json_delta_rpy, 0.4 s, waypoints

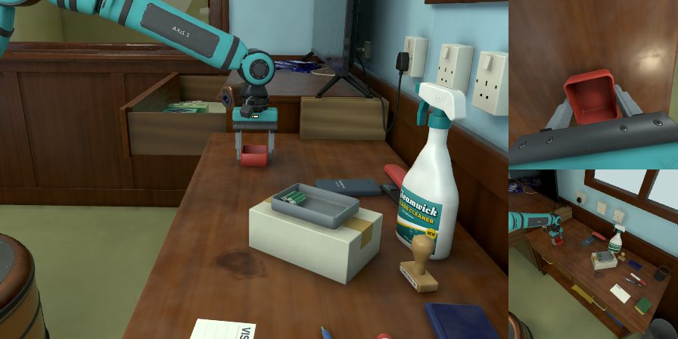R 879 180 21, 0 0 -100, -100 0 0, 69. Camera 901 -911 376, -2 94 -34, 100 2 1

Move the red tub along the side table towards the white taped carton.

{"arm": {"position": {"x": -0.1, "y": -0.5, "z": 7.7}, "rotation": {"roll": 0.1, "pitch": 0.1, "yaw": 0.0}, "grip": 0.54}}
